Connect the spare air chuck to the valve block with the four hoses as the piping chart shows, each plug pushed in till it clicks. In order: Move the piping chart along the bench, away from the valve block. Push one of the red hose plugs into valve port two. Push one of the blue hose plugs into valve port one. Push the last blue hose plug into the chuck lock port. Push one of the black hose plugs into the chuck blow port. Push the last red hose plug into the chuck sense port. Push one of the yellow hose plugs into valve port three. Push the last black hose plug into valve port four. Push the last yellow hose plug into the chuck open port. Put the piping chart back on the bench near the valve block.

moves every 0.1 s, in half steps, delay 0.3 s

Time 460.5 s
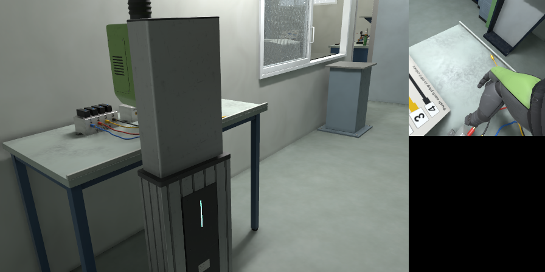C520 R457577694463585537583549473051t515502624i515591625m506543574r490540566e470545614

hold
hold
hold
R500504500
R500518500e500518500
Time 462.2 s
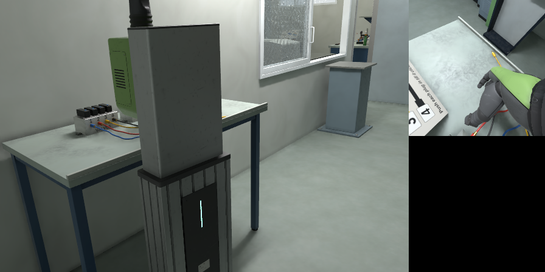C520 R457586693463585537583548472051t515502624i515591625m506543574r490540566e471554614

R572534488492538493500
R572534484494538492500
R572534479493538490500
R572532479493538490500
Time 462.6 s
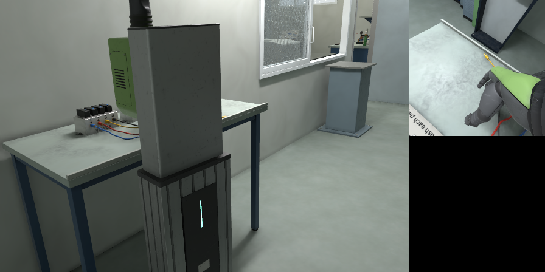C520 R469593692474588540577544453051t515502624i515591625m506543574r490540566e475555614

R572528478495536489500
R572526475495536489500
R573526472494536487500
R574524470494536487500
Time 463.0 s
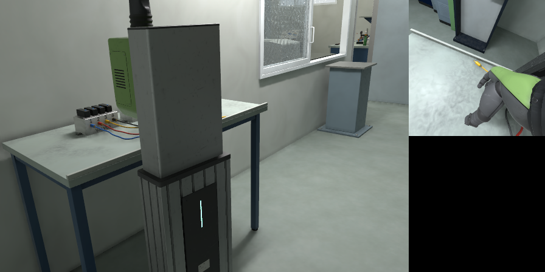C520 R484600688491591541564537432051t515502624i515591625m506543574r490540566e480556614

R575526467495536485500
R575526462493532486500
R565532461487520488500
R553534462484506490500
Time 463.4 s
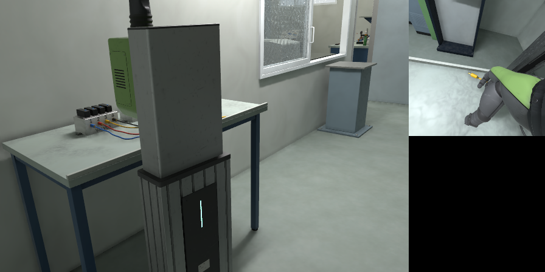C520 R498604683507592538550530418051t515502624i515591625m506543574r490540566e486556614

R529530472485494496500
R510518484488490499500
R499508494494492501500
hold
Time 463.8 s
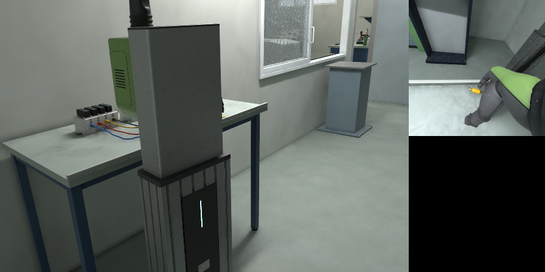C520 R513612675520594527539518410051t515502624i515591625m506543574r490540566e491558613

hold
hold
hold
hold
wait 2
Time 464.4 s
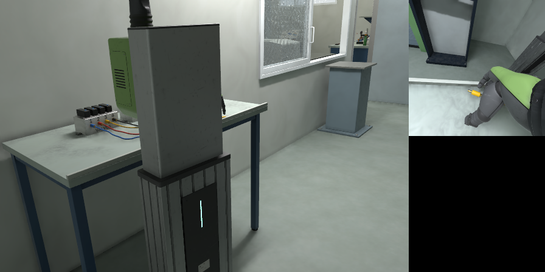C520 R514613674519595524543514411051t515502624i515591625m506543574r490540566e492560612

R494514496496488500500
R490528494491476500500
R490532494494478496500
R492524497499486494500
R488516504506490495500
R486506512510490497500
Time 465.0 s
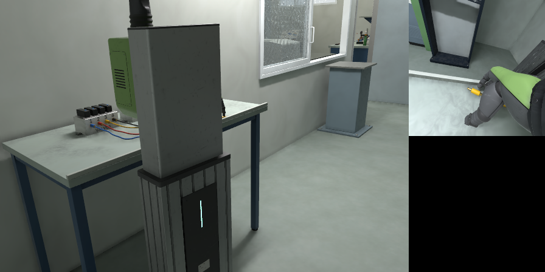C520 R512617673516596523552511415051t515502624i515591625m506543574r490540566e492563611

R485500519511492499500
R487498520508494503500
R487496520509496504500
R488494517506496504500t500502499i500496497
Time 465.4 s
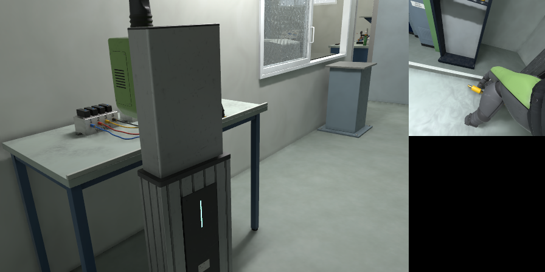C520 R510620674518595527558512420051t515502624i515592625m506543574r490540566e492568609

R496494506503494501500t501508494i501487483
R508494494496492497500t501512485i501488483
R518496487493490495500t500511484i501491487
R519500484492488493500t500510489i501491497
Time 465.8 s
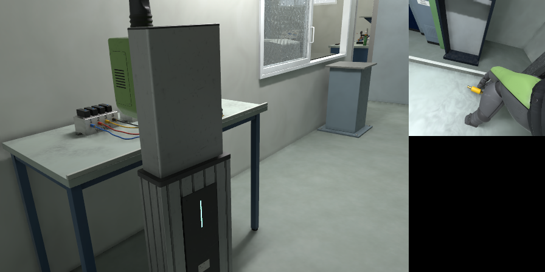C520 R508619678514593533561518423047t515504624i515588623m506543574r490540566e491568609

R517506485492488493500t501511495i501494500
R513510487493490495500i500495500
R509506491t500502499i500497500
R503502496499498498500t500499500
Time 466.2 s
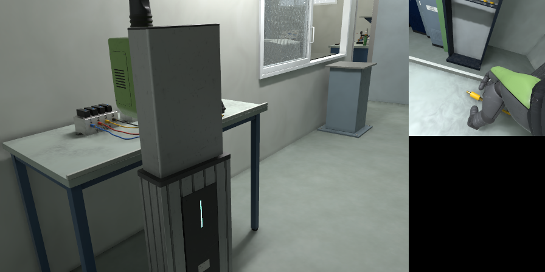C520 R511619675516594530567512427024t516518608i517572608m506543574r490540566e494570607

R499500498t500499500
Ri500498499
Rt500506498i501493497m500500498r500500498
R500500500t500502499i500498499m499500500r500500501
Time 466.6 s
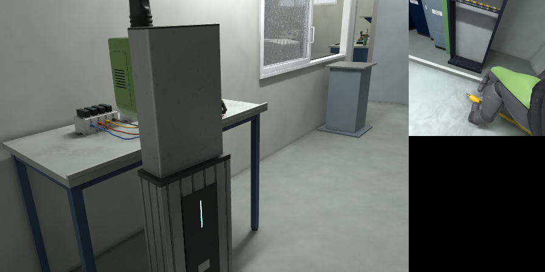C520 R512620674517594528570509429018t517523606i517569608m506543574r490540566e496572606

R500502500t500501501i499502501m500500501r500500501
R500510500500496500500t500499501
R499518498501494497500
R499522498501494497500i500501500
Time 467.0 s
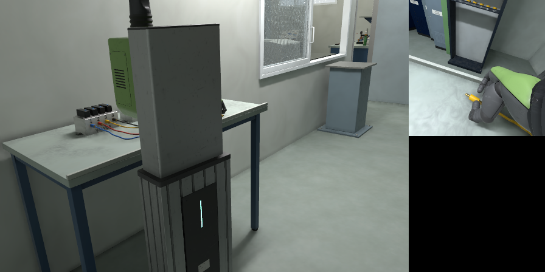C520 R512620674517594528570509429013t517527605i518565606m506543573r490540566e496573606

R499522498
R500518500
R500516500500500500500
hold
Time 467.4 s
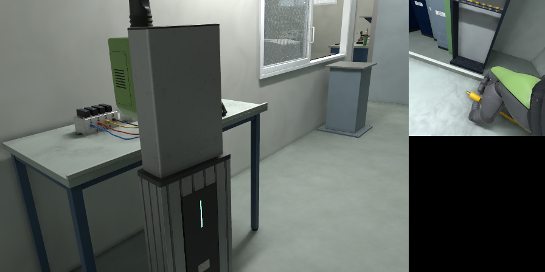C520 R512623674517594529572508432015t517526606i517568608m506543575r490540566e496575605

hold
R498504501500500500500t501504500i500496501
Rt500505500
Rt500504500i500496501
Rt500502500i500495500
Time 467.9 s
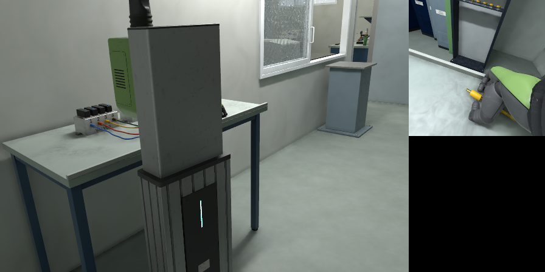C520 R512626674517594530573509432015t517526606i517568607m506543575r490540566e496575604

Ri501495500
Rt500502500i500495500
R500502500t500503500i500496501
Ri500501501
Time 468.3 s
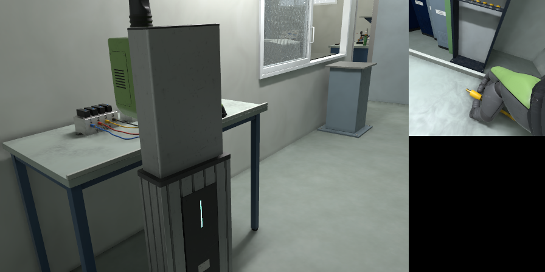C520 R512626673517594530573509432009t517530606i518564608m506543575r490540566e496575604

Rt501502498i501498499m500500499r500500499
Rt501506496i501494496m500500497r500500497
R500500500t501508495i501491495
R500494500t501506497i501493497m500500497r500500497
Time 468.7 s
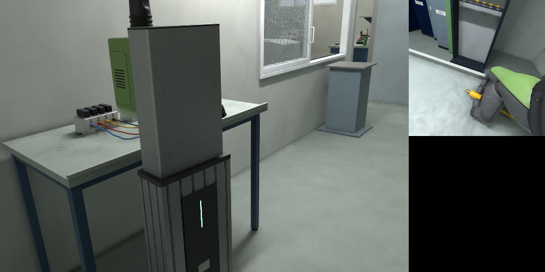C520 R512626674517594530573509432004t517532607i518559608m506543575r490540566e496575604

R500484500t500504499i501495499m500500497r500500497
R500472500t500502500i501496499m500500497r500500497
R501464502498502501500m500500497r500500497
R499464503493508508500m500500497r500501497
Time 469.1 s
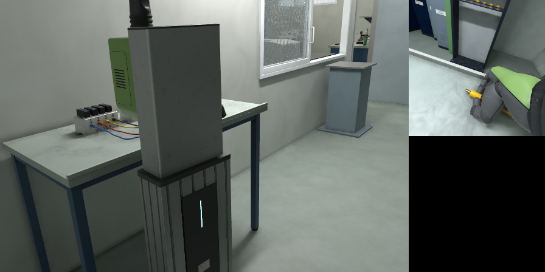C520 R512626674517594530573509432002t518534605i518558606m506543571r490540563e496575604

R500470504489512514500m500500497
R499472503487514518500
R502474499487512518500t500503498m500500497r500501498
R501482497492508511500
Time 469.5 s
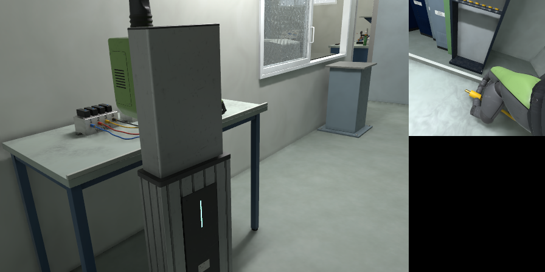C520 R512620674516595527571508430003t518533606i519559608m506544567r490540559e496572606

hold
Rm500501499r500501499
R500500500500500500500
hold
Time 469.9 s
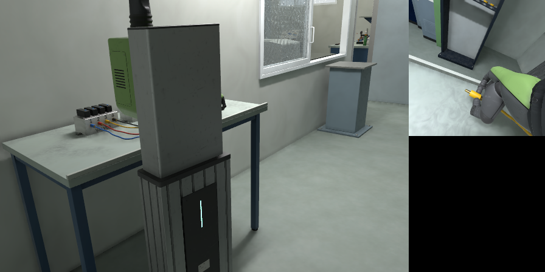C520 R512615674507598518564510424003t517533606i519559608m506544564r490542557e493562611

hold
R479492513507494501500
R457486526515488499500
R445484530521480496500
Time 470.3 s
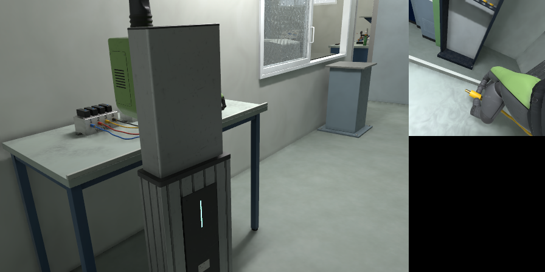C520 R512615674507598518564510424003t517533606i519559608m506545563r490543556e492562611

R449486528524476495500
R452486529525472496500
R452484529523468497500t501503499i501495497
R452484529522466500500t501502499
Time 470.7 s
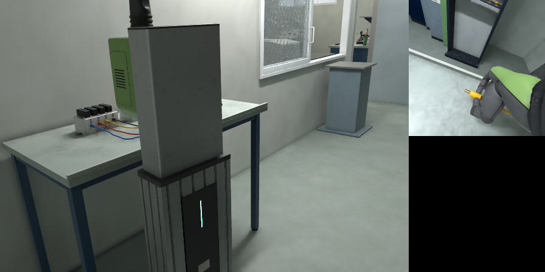C520 R505613678506596527570516430003t517534606i519559608m506545563r490543556e491565610

R456482524520466499500i500495498
R477478507514466493500
R498476487508468485500
R520482472504470478500t500503498i501495497
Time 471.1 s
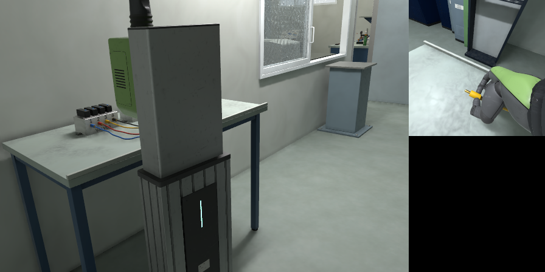C520 R495609684500590544583524450003t517533606i519558607m506545563r490543556e492573606

R529488465503472474500t500504498i501494497
R534492465502472472500t501505497i502493496
R535494467502472472500t501506497i502492496
R535494467501472470500t501508496i502491495
